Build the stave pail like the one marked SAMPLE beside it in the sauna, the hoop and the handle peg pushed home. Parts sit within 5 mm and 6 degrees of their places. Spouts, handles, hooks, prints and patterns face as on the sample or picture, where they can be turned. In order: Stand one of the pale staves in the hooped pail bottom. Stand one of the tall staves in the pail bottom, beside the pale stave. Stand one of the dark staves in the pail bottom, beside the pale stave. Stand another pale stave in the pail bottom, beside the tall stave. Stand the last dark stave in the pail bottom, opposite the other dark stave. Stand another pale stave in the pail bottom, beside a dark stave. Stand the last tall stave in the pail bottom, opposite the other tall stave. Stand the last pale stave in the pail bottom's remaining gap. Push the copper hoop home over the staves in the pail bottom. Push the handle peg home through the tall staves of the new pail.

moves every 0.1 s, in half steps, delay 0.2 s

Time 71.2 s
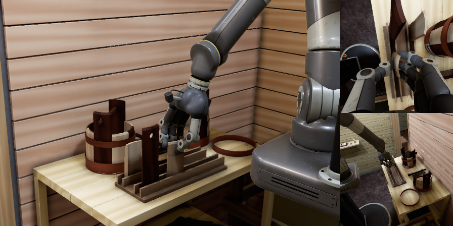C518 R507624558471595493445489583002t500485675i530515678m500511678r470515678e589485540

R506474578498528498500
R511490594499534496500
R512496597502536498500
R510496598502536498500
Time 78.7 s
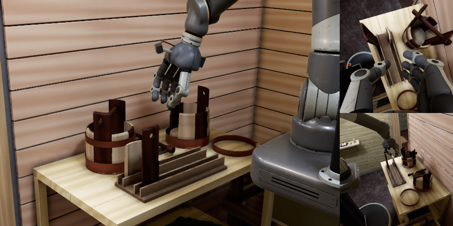C518 R499597571466594493459492591030t500472676i530526678m500525678r470526678e590481526

R468514402497472509500e495498485
R472520414497476509500e501500504
R479522431497480507500e505504526
R487514460499488504500e505504526
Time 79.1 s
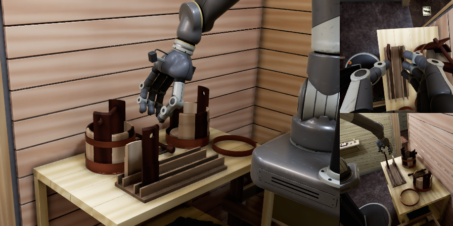C518 R492599549464592485442490581030t500472676i530526678m500525678r470526678e587480518

R496504489498496502500e504500511
hold
hold
hold
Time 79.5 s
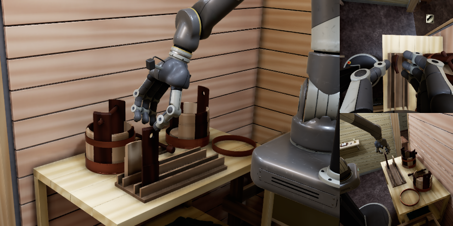C518 R489602541463591481436490576030t500472676i530526678m500525678r470526678e588480522

hold
R500518502
R499538504t500504500i500496500m500496500r500495500
R499546504t500504499i500498499m500497499r500498499
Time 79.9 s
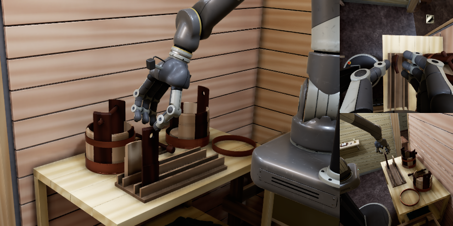C518 R489602541463591481436490576030t500472676i530526678m500525678r470526678e588480522

R500544500t500513496i500493498m500493498r500493498
R499542496t500504499i500498500m500498500r500498500
R500538500t500510497i500495499m500494499r500494499
R500522502t500499501i500501501m500501501r500501501
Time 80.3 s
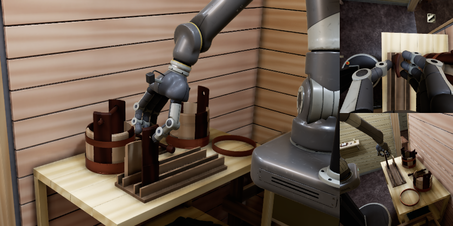C518 R489612542463591480436490576018t500479674i530521677m500521677r470521677e587484535

R502506500t500496502i500500501
hold
Rt500501501i500497500m500496500r500497500
Ri500495500r500495500
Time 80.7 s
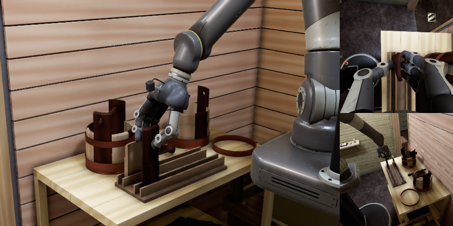C518 R489617542463591481436490576017t500480675i530521678m500520678r470520678e585485540

Rt500504500i500495500m500495500
Rt500504500i500495500m500495500r500495500
Rt500504500i500495500m500495500r500495500
Rt500499500i500499500m500495500r500499500
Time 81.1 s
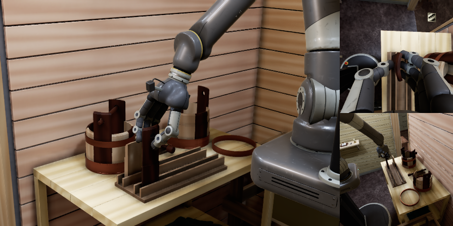C518 R489616542463591481436490576011t500481676i530516678m500516678r470516678e585485540

Rm500495500r500501500
Rm500495500
Rt500505498i500496499m500498499r500497499
Rt500517494i500491497m500494497r500490497
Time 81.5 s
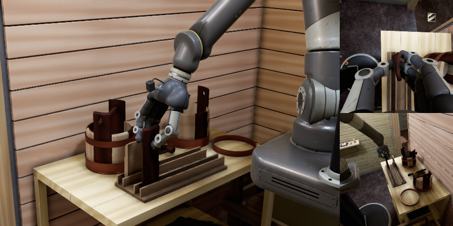C518 R489616542463591481436490576007t500481676i530515678m500511678r470516678e585485540

Rt500526487i500486494m500489494r500485494
Rt500528486i500485494m500486494r500484494
Rm500486493
Ri500485494
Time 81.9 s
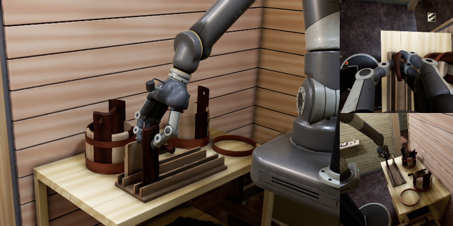C518 R489616542463591481436490576003t500484675i530513678m500510678r470514678e585485540

hold
Rm500486494
hold
R500494500
R500470500
R501446504500502500500
R505444526499514496500
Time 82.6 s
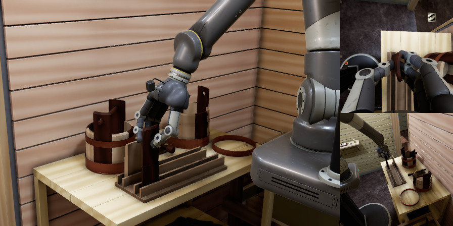C518 R489616542463591481436490576002t500484675i530513678m500509677r470514678e585485539

R507456552498528490500
R510474577497540486500
R511490594499550486500
R514496597502554487500
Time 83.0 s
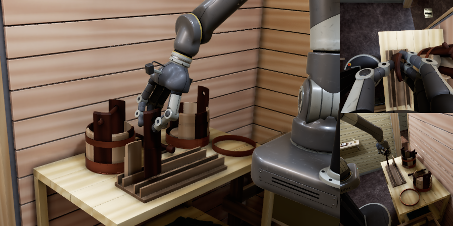C518 R490605548464592485445492583002t500484675i530513678m500509678r470514678e587481527

R514498599502554487500
R514498599502554489500
R514498599505556493500
R514496599507556495500
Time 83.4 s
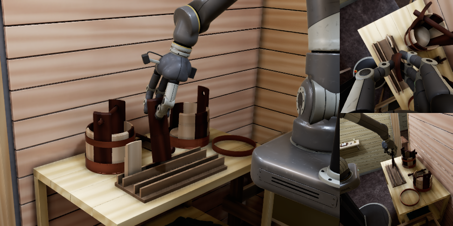C518 R493603569470595498481496598002t500484675i530513678m500509678r470514678e585482530

R514496597508556497500
R512498599508556499500r500484493
R512498601508556501500
R514498599509556503500e481514532
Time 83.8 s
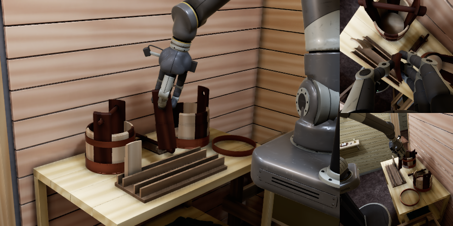C518 R496603592476596512523494597002t500484675i530513678m500509678r470514678e582484535

R514498597509554504500
R512498599511554506500
R512500597514554508500
R513506591514546510500
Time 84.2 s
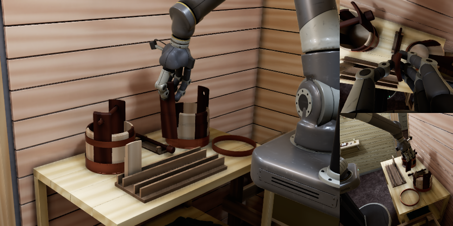C518 R500602614483595525562490578002t500484675i530513678m500509678r470514678e578487542

R514514577512536510500
R512530543507514507500
R507538507504494501500
R505526493502490500500
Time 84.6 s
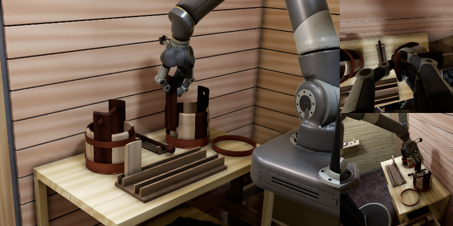C518 R503603634488592538585490551002t500484675i530513678m500509678r470514678e572491548

R501508496
hold
hold
hold
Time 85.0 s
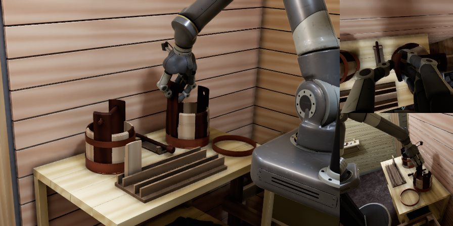C518 R504609635486591539583490554002t500484675i530513678m500509678r470514678e572491549

R502500502
R505502505500502500500
R507504507
R507504507500502500500
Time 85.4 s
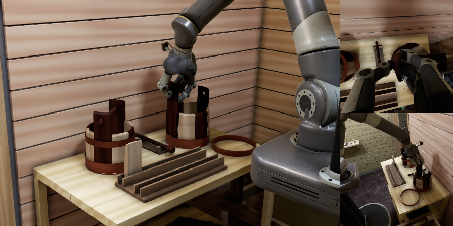C518 R504609635486591539584489554002t500484675i530513678m500509678r470514678e572491549

R507506505
R500508502
R497508496
R495508495
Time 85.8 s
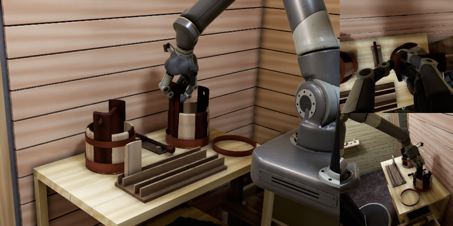C518 R506610637487591539584490553002t500484675i530513678m500509678r470514678e572492550

R497508496500498500500
R500510500
R502510500
R502510500500498500500
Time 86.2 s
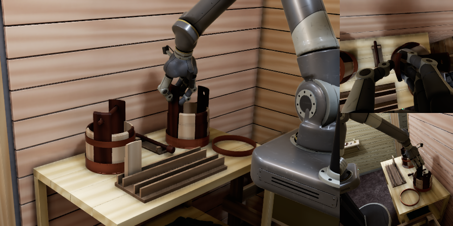C518 R505612636486591539584489554002t500484675i530513678m500509678r470514678e571492551

R502510500
R502510500500498500500t500526487r500483492
R502510498500496500500
R502510498
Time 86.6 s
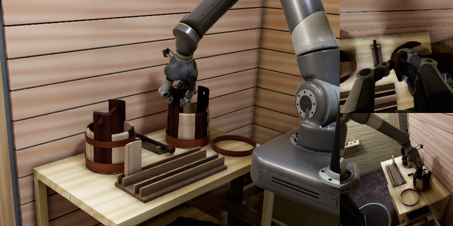C518 R505615636486591539583489554002t500484675i530513678m500509678r470514678e570493552

R502510498500498500500
R502512500500496500500e506504509
R502510500e506504509
R500508500
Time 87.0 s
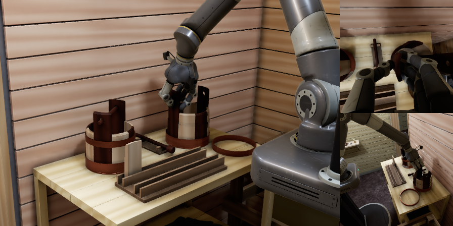C518 R505617636485591539582489557002t500484675i530513678m500509677r470513678e570493552

hold
hold
hold
Rt500522490i500486495m500488495r500486494
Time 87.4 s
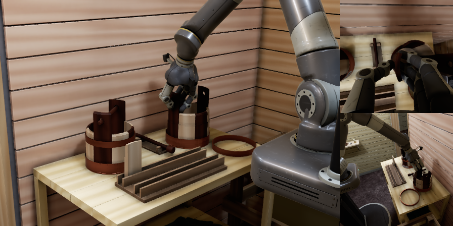C518 R505618636485591539581489557002t500484675i530513678m500509677r470513678e571494554

Rt500509497i500494498m500495498r500494498
Rt500499500i500501500m500501500r500501500
Rt500498500i500502500m500502500r500502500
Rt500497500i500503500m500503500r500503500
Rt500497500i500504500m500504500r500504500
Rt500495500i500505500m500508500r500504500
Rt500497500
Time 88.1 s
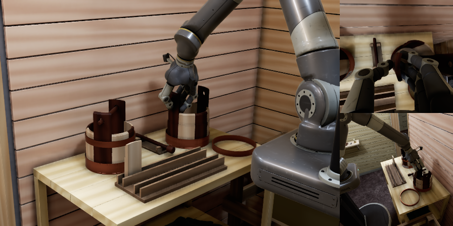C518 R505618636485591539581489557008t500480676i530516678m500512678r470516678e571494554

Rt500499500m500506500r500502500
hold
hold
hold
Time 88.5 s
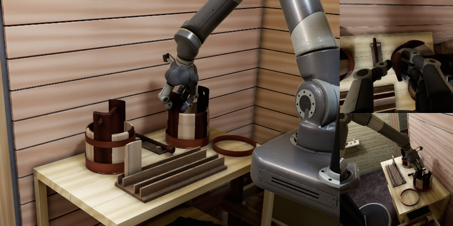C518 R505618636485591539581489557019t500477676i530520678m500520678r470520678e571494554

hold
hold
R500474500t500497500i500502500m500502500r500503500
R500446500
R502432498i500502500m500502500
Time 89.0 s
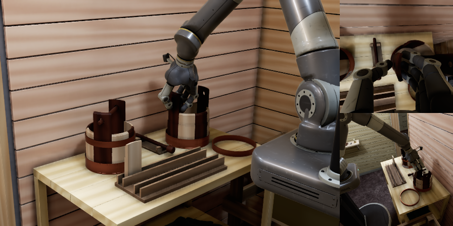C518 R505618636485591539581489557020t500478676i530521678m500521678r470520678e571494554

R499432494500498498500
R489438475501488492500
R481450453501474486500
R471472430500462480500
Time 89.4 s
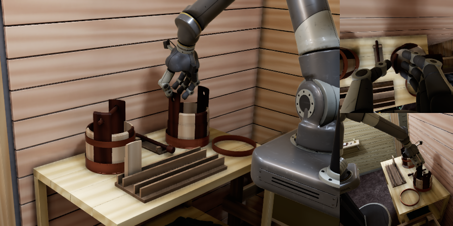C518 R505605635485591539581489558024t500475676i530523678m500523678r470523678e575490548

R467490419501456473500
R464500415501452473500
R466500413499450474500e496496487
R465500411497452474500
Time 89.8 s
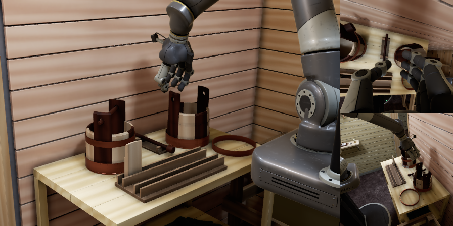C518 R500598621489592536560477577025t500475676i530523678m500523678r470523678e575487540

R466500415498452476500
R464502413498450476500
R466502413496452476500
R464508413494452477500
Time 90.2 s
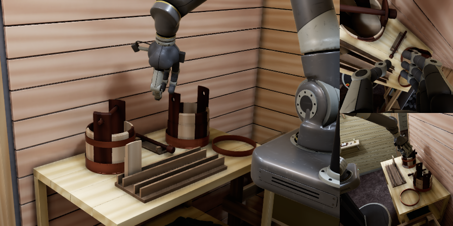C518 R492598601494594533522469593025t500475676i530523678m500523678r470523678e573486537

R464516415496450476500
R464528415494450479500
R466538415494452479500
R469550418494454479500e454524527
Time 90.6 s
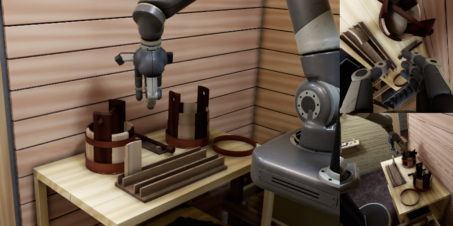C518 R485599584498596529485471594025t500475676i530523678m500523678r470523678e568487536

R468556423492456481500
R472550434493460485500
R478540445494468489500
R490522469495484495500
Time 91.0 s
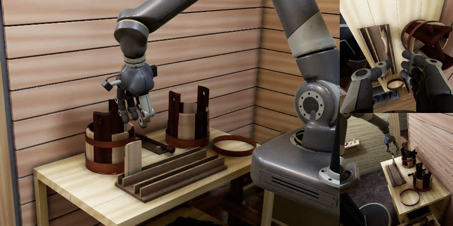C518 R477610563505597525443482580025t500475676i530523678m500523678r470523678e558492541

R499506492498496498500
hold
hold
R500500500
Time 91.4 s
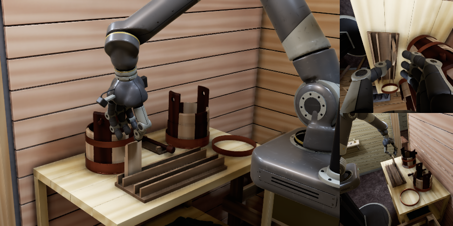C518 R474616555507597523431488571025t500475676i530523678m500523678r470523678e553495542

hold
hold
R500522500t500504500i500496500m500496500r500496500
R500542500t500503499i500497499m500498499r500498499
